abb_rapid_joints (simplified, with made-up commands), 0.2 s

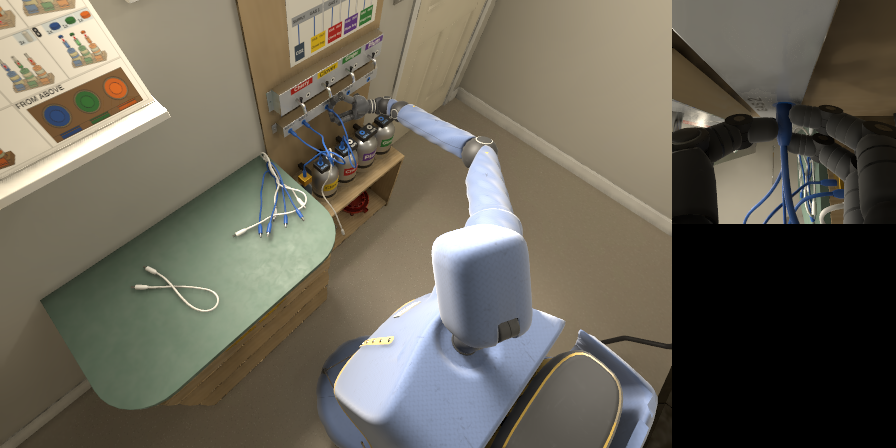R joints 53 59 -66 55 -2 64 -107, 965 -573 900, 55 83 2, -5 6 -100, 7, tips 0 -16 158, 15 14 161, -15 12 159. Torso joints 641. Base. Camera 152 232 1950, 32 -36 -88, -69 -72 5
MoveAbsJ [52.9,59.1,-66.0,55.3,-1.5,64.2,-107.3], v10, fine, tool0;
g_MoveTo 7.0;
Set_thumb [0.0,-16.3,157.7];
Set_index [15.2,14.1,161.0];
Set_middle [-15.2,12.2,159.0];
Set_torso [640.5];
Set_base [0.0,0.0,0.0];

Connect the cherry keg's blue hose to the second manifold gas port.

MoveAbsJ [53.4,58.9,-66.3,54.9,-1.8,64.6,-107.3], v10, fine, tool0;
g_MoveTo 0.0;
Set_thumb [0.0,-10.8,153.2];
Set_index [15.2,9.6,156.0];
Set_middle [-15.2,9.2,156.0];
Set_base [0.3,0.0,0.1];
